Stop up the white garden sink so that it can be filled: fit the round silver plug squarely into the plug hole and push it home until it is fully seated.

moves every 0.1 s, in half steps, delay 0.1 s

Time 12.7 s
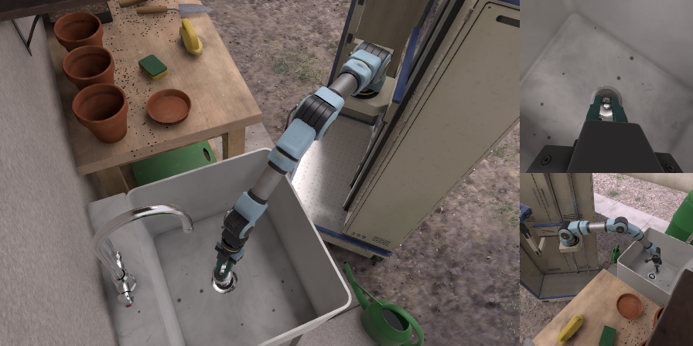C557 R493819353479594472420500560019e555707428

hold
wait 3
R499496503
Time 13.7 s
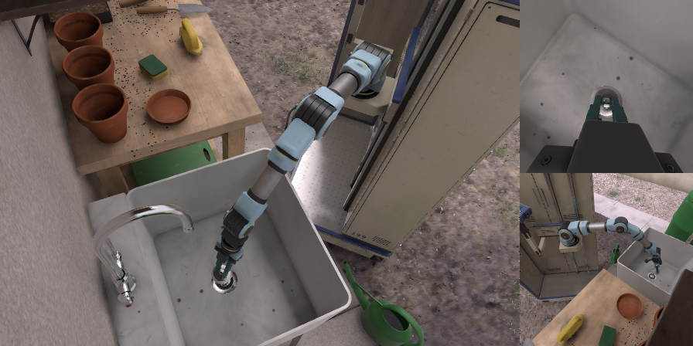C557 R493819353479594472420500560019e554707428

R505564509
R505572509
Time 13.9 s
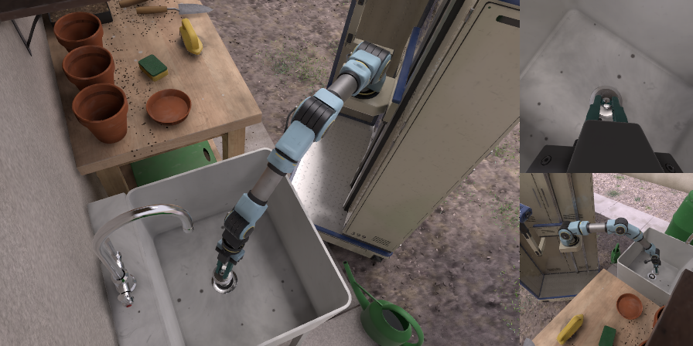C557 R494825354479594472420500560019e554712427

R504568507
R502554504
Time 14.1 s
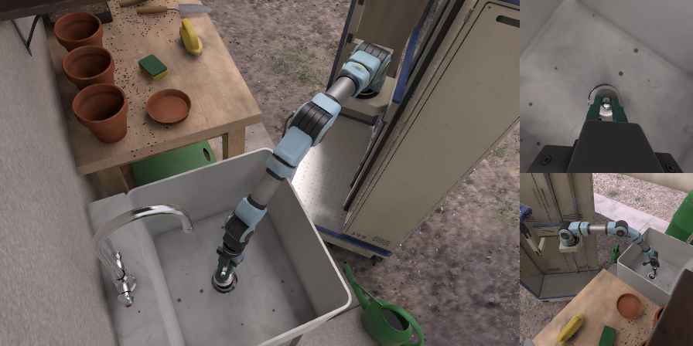C557 R495833355480594472420500560019e553718427

R501536502
R501522502
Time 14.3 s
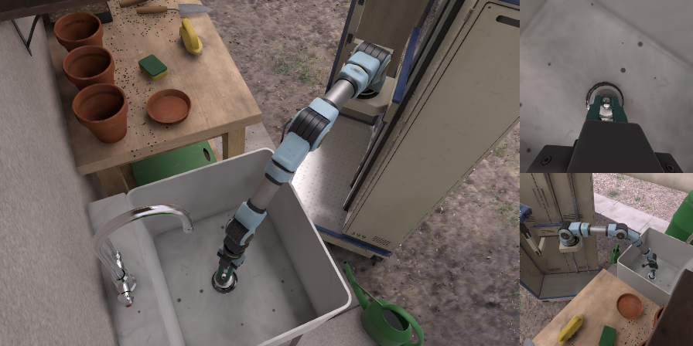C557 R495838355480594472420500560019e553721427

R499514503
R498512501
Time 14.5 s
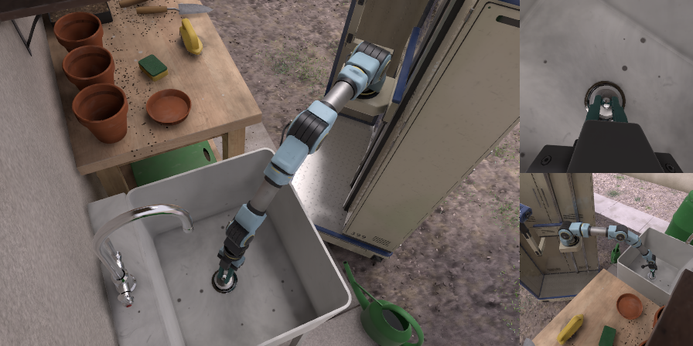C557 R495841355479594472420500560019e552724427

R500512500
R503516501
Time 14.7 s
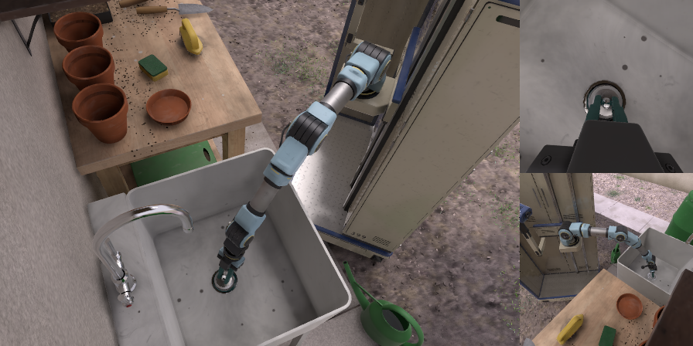C557 R494842355479594472420500560019e552725427

R505526504
R505536506502500499500
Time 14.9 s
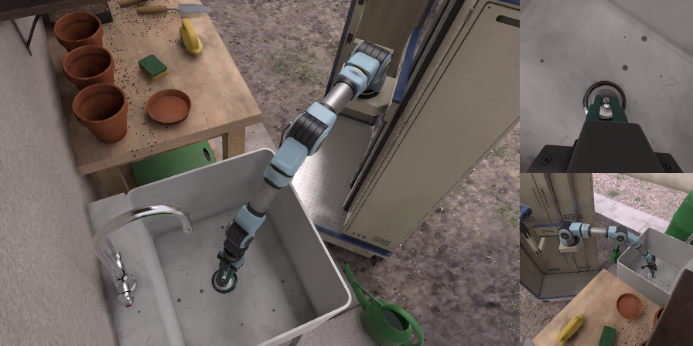C557 R494842355479594472420500560019e552725427

R506546508
R508550511
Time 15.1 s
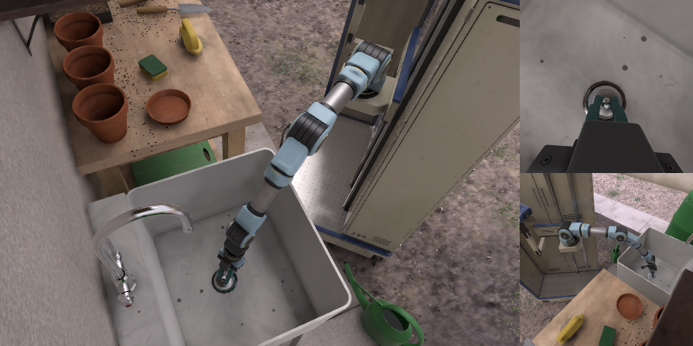C557 R494844355478593472420500561020e553726426

R508546511
hold
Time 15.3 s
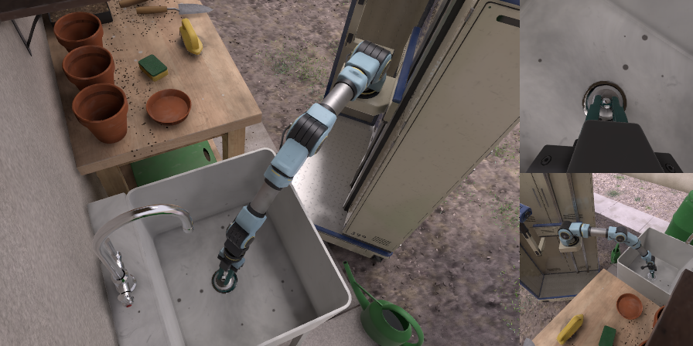C557 R494844355478593471420500560019e552726426

hold
R506532508504500498500
R504518507502500499500
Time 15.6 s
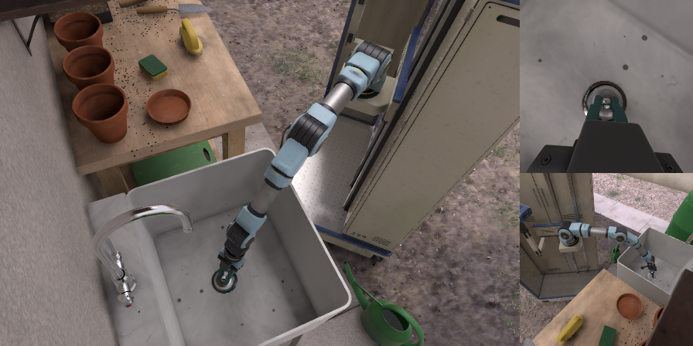C557 R494844355478593471420500560019e553726426

R502508504
R502500504
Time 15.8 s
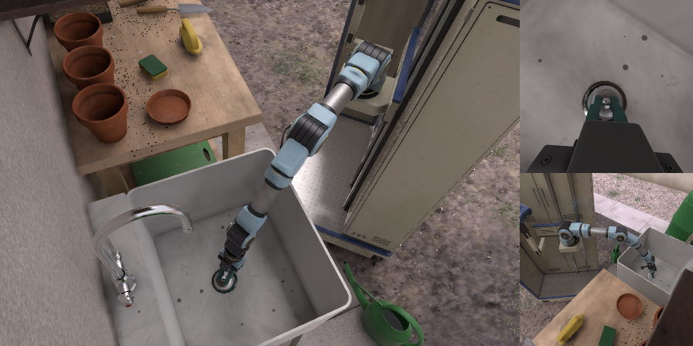C557 R494844355478593471420500561019e553726426

R501498502
R501496502
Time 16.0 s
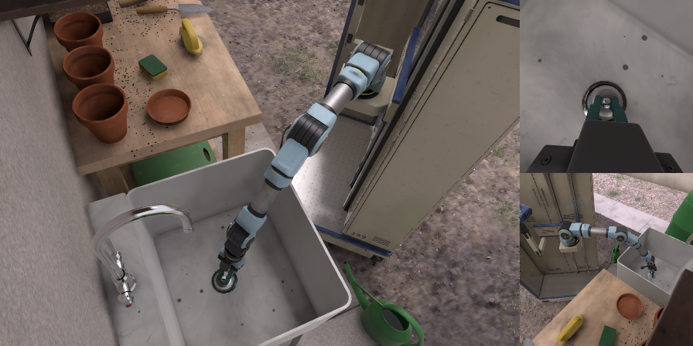C557 R494844355478593471420500561019e553725426

hold
hold
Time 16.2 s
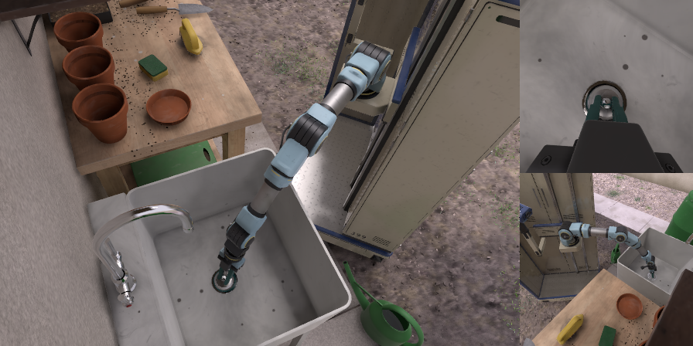C557 R494844355478593472420500560019e553726426

R501496502500500500517
hold
hold
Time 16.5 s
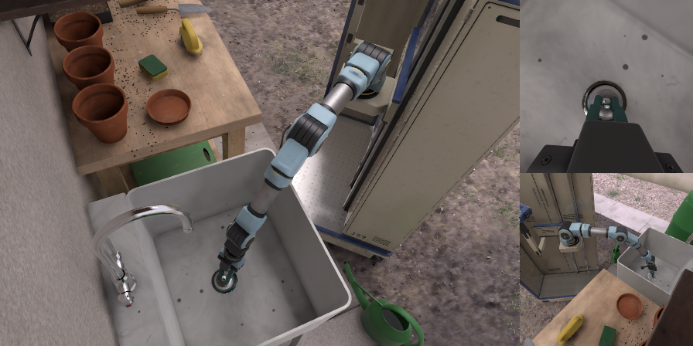C557 R494843355478593472420500560024e553725426

hold
hold
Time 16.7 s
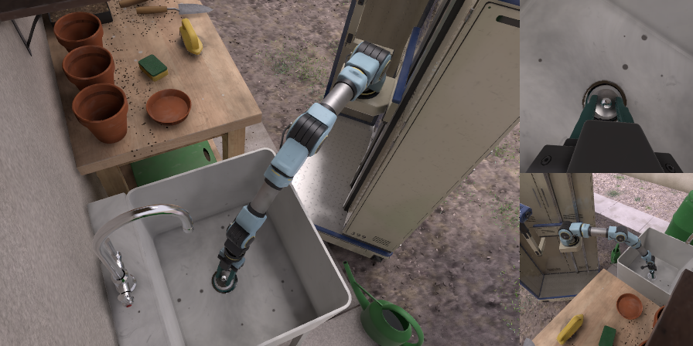C557 R494843355478593472420500560036e553725426

hold
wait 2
R500482500500500500540
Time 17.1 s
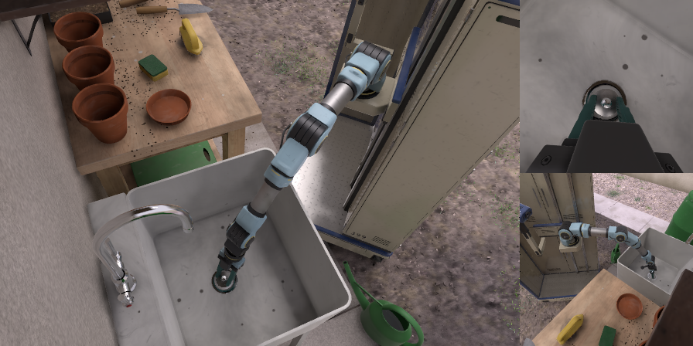C557 R494843355478593472420500560036e553725426

R500462500500500500540
R501438502500500500539
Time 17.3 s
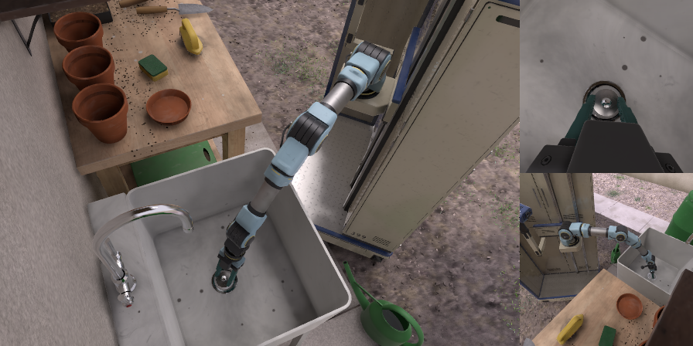C557 R494841355478593472420500561046e553724426

R502420504
R505406506e516416505
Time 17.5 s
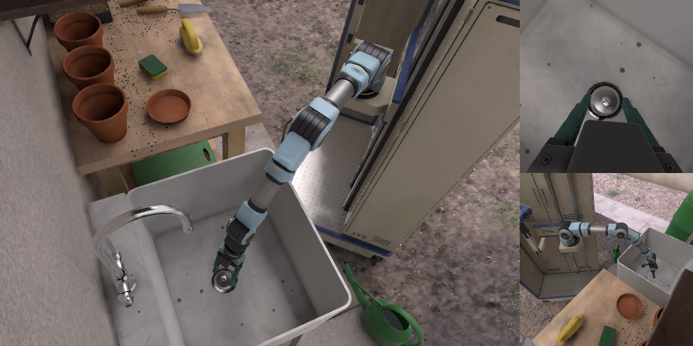C557 R494834355478593472420500561064e553719427

R510400511e521410509
R514398518e522406516
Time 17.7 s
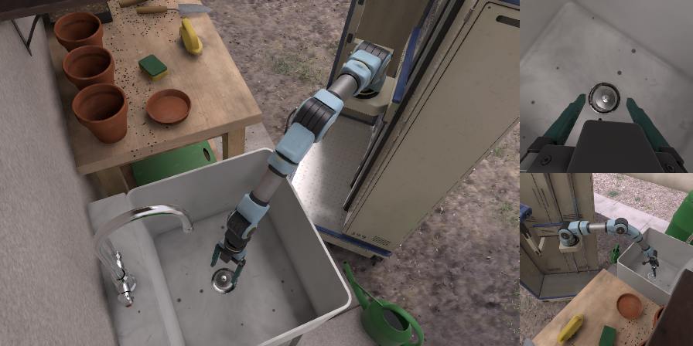C557 R495821356478593471420500560080e556704428

R515404524
R516410521
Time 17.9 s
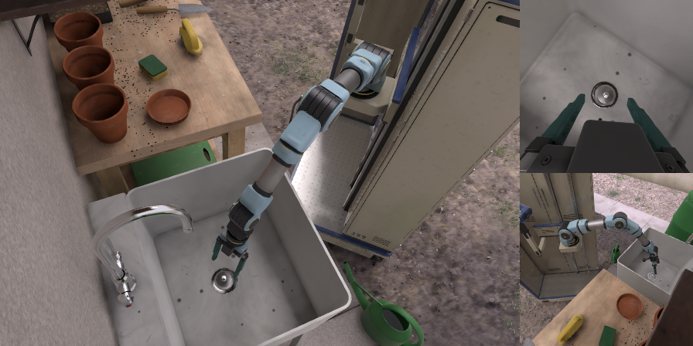C557 R497813358478593471420500561080e557699429

R515426519
R511442517
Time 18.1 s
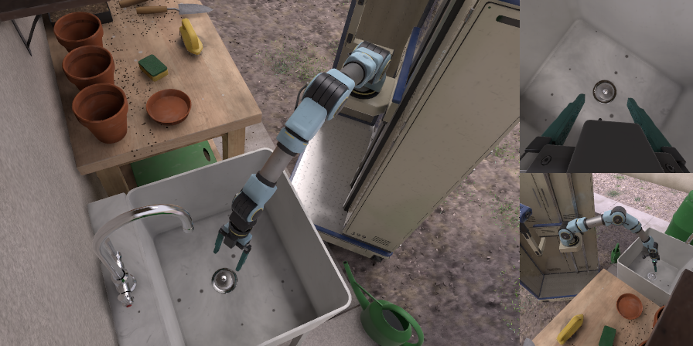C557 R498804360478593471420500561080e559690431

R509456513
R505476506
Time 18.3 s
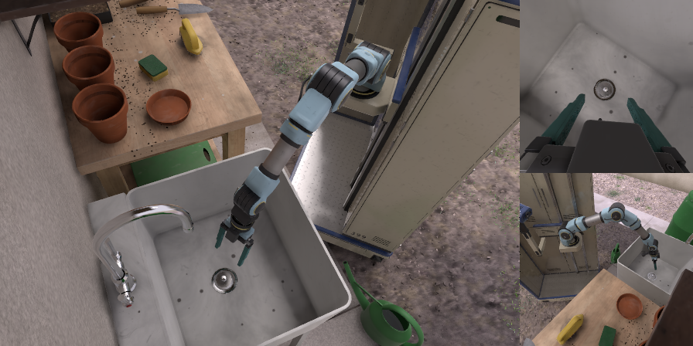C557 R499798362478593472420500561080e561684433

hold
hold
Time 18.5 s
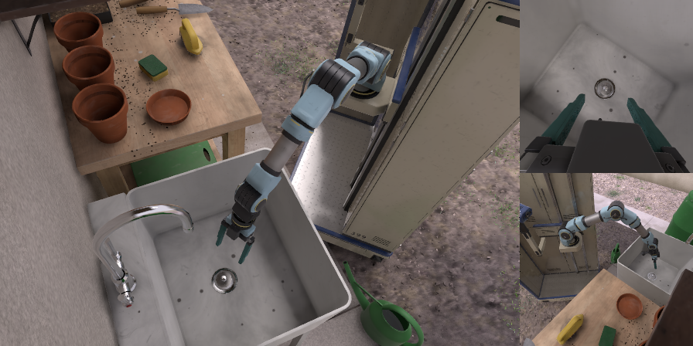C557 R500796362478593472420500561080e562682434

hold
hold
